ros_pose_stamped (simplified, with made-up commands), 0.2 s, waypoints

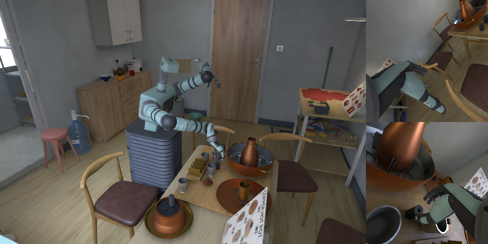R 598 -246 846, 0 0 -100, 87 -50 0, 38, tips 13 14 104, 18 65 106, 3 64 105. L 350 446 1103, 0 0 -100, -100 9 0, 81, tips 13 10 103, 18 -89 104, 3 -90 105. Base. Camera 876 -1447 1658, -36 83 -42, 92 39 -1
right_pose: {position: {x: 0.5982, y: -0.2462, z: 0.8460}, orientation: {x: 0.865, y: 0.502, z: -0.001, w: 0.002}}
right_gripper: {position: 0.0377}
right_thumb: {thumb_x: 0.0128, thumb_y: 0.0143, thumb_z: 0.1045}
right_index: {index_x: 0.0178, index_y: 0.0646, index_z: 0.1055}
right_middle: {middle_x: 0.0029, middle_y: 0.0644, middle_z: 0.1049}
left_pose: {position: {x: 0.3497, y: 0.4463, z: 1.1026}, orientation: {x: -0.676, y: 0.737, z: 0.002, w: 0.001}}
left_gripper: {position: 0.0806}
left_thumb: {thumb_x: 0.0127, thumb_y: 0.0104, thumb_z: 0.1033}
left_index: {index_x: 0.0178, index_y: -0.0890, index_z: 0.1043}
left_middle: {middle_x: 0.0034, middle_y: -0.0895, middle_z: 0.1052}
base: {forward: 0.0000, left: 0.0000, turn_left: 0.000}

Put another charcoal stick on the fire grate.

right_pose: {position: {x: 0.5979, y: -0.2466, z: 0.8443}, orientation: {x: 0.865, y: 0.502, z: -0.001, w: 0.002}}
right_gripper: {position: 0.0381}
right_thumb: {thumb_x: 0.0129, thumb_y: 0.0142, thumb_z: 0.1045}
right_index: {index_x: 0.0178, index_y: 0.0642, index_z: 0.1055}
right_middle: {middle_x: 0.0029, middle_y: 0.0645, middle_z: 0.1048}
left_pose: {position: {x: 0.3499, y: 0.4462, z: 1.1025}, orientation: {x: -0.676, y: 0.737, z: 0.002, w: 0.001}}
base: {forward: -0.0001, left: 0.0000, turn_left: 0.000}
